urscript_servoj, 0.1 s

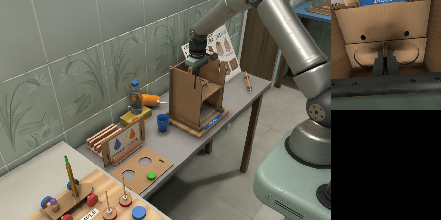R joints 18 46 1 87 -1 48 -17, 604 -169 197, 0 0 -100, -1 100 0, 5. Torso joints 589. Base. Camera -73 820 881, 53 -62 -58, -76 -65 0
servoj([0.3097, 0.8014, 0.0251, 1.5148, -0.0200, 0.8290, -0.2891])
rq_move(244)
set_torso([0.589])
set_base([0.000, 0.000, 0.0000])

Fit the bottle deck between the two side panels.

servoj([0.3092, 0.8091, 0.0248, 1.5192, -0.0201, 0.8167, -0.2885])
rq_move(255)
